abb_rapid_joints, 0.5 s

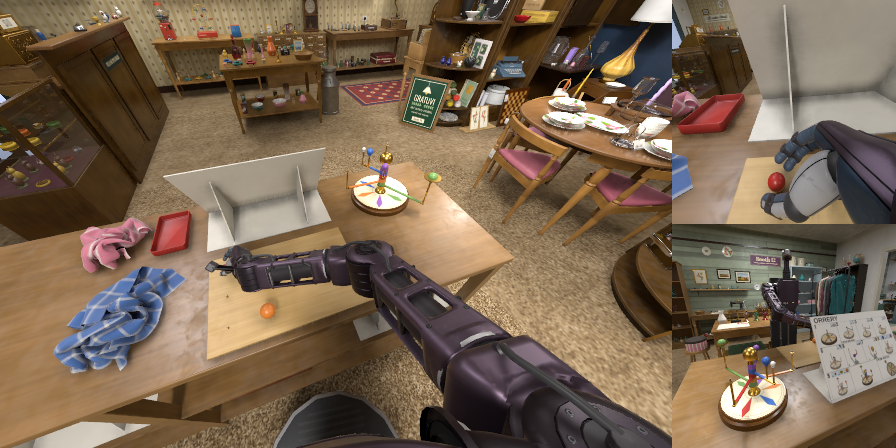R joints 62 -3 -98 71 9 -44 134, 530 238 35, 11 70 -70, 99 -15 0, 32, tips 13 17 104, 20 62 105, 5 62 105, -8 34 55, -18 33 50. Torso joints 688. Base. Head -10 47. Camera 130 -14 589, 67 -12 -73, -17 -98 0
MoveAbsJ [61.8,-2.7,-98.1,70.7,9.2,-44.4,134.2], vmax, fine, tool0;
g_MoveTo 32.4;
Set_thumb [12.9,16.8,104.5];
Set_index [20.0,61.5,105.3];
Set_middle [5.3,62.1,105.1];
Set_ring [-8.2,34.0,55.4];
Set_little [-17.9,32.8,49.9];
Set_torso [688.0];
Set_base [0.0,0.0,0.0];
Set_head [-10.0,47.0];

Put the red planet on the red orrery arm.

MoveAbsJ [59.0,-3.9,-95.9,67.6,7.3,-43.2,132.1], vmax, fine, tool0;
g_MoveTo 30.6;
Set_thumb [12.9,19.3,104.5];
Set_index [20.0,59.1,105.3];
Set_middle [5.3,59.6,105.1];
Set_ring [-9.0,34.0,55.5];
Set_little [-17.8,32.8,50.7];
Set_torso [689.0];
